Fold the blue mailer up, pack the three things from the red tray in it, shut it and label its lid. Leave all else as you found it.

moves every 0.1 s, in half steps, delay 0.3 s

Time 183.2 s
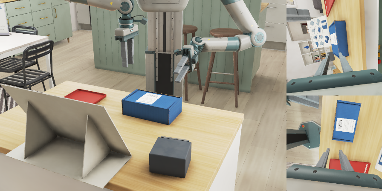C524 R478622613500600500453500412040e397532625 L533637612456534417516594530040e644611693

done
